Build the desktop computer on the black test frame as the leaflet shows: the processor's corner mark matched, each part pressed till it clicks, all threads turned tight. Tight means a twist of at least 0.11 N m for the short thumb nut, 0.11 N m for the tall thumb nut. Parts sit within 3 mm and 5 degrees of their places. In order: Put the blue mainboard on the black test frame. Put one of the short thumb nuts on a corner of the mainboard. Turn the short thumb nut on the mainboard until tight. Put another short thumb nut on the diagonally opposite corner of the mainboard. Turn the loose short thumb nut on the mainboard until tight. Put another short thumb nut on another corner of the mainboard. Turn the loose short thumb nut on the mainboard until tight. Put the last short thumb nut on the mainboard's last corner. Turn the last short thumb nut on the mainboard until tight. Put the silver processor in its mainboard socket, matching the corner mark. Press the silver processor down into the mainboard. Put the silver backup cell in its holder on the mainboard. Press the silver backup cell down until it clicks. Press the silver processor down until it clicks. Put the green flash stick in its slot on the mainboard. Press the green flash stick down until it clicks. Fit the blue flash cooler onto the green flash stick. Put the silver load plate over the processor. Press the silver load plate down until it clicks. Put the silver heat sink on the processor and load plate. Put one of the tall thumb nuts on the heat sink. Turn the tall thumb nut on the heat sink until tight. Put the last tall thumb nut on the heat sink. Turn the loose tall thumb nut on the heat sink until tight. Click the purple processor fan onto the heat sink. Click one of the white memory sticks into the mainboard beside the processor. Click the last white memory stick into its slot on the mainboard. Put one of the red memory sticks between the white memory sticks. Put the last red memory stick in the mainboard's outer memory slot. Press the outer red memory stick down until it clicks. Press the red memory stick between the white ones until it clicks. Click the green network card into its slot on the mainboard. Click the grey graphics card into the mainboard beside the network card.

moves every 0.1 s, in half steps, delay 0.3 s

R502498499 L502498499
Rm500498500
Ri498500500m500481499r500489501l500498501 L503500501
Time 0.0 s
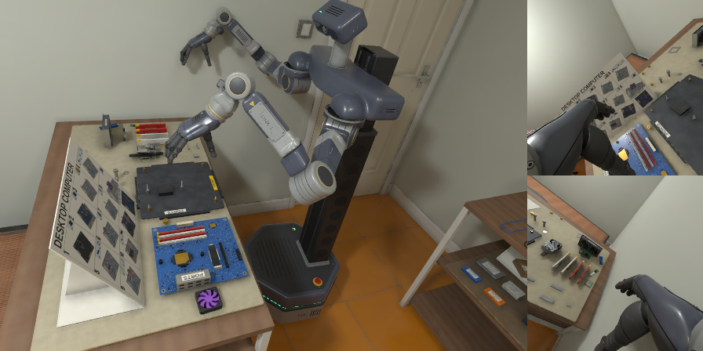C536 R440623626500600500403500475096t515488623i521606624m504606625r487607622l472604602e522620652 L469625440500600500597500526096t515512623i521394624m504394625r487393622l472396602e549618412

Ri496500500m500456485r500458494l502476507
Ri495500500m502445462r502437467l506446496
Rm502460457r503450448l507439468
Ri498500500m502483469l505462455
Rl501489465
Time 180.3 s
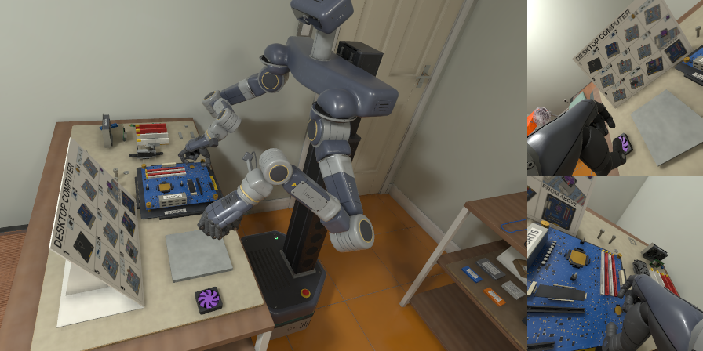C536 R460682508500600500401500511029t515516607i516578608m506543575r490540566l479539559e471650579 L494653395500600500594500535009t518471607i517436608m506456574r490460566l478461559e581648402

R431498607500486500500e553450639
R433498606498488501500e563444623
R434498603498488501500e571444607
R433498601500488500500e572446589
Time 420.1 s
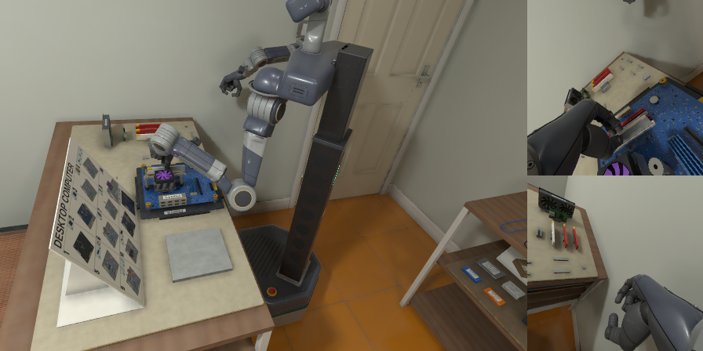C536 R482653615500600500409500542009t517530607i518565608m507543574r490541566l479539559e564599659 L435678495494600508532509406000t515461623i523446625m506447625r490457556l478458551e506672459

L504502500501500497500
L502502499501500495500
L499504498501500495500
hold
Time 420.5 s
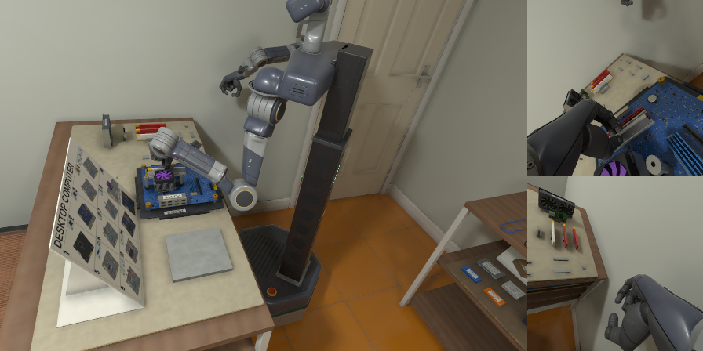C536 R482653615500600500409500542009t517530607i518565608m507543574r490541566l479539559e564599659 L436680496494599510531511406000t515461623i523446625m506447625r490457556l478458551e507673460

hold
hold
hold
hold
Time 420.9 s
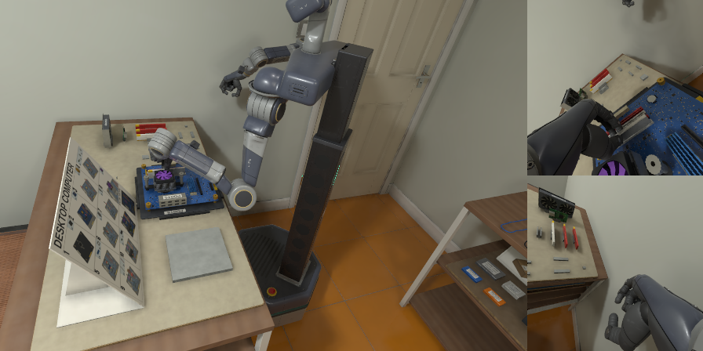C536 R482653615500600500409500542009t517530607i518565608m507543574r490541566l479539559e564599659 L436680495497599510531511406000t515461623i523446625m506447625r490457556l478458551e506672460

hold
hold
hold
L503500501
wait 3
L502504499
L502510499
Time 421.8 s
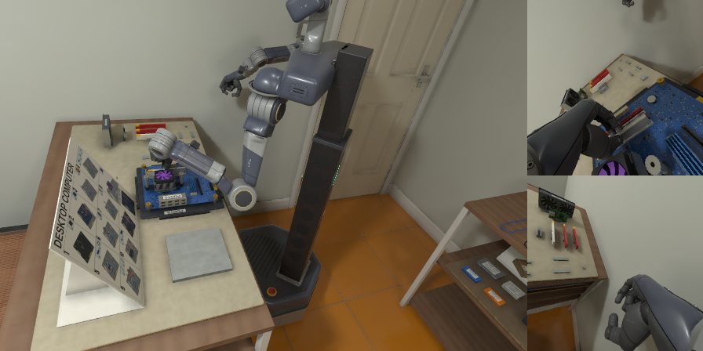C536 R482653615500600500409500542009t517530607i518565608m507543574r490541566l479539559e564599659 L436680496497599510531511406000t515461623i523446625m506447625r490457556l478458551e506672460

L501520497
L502530496e513504506
L502536496t508454467m497526483
L502538496
hold
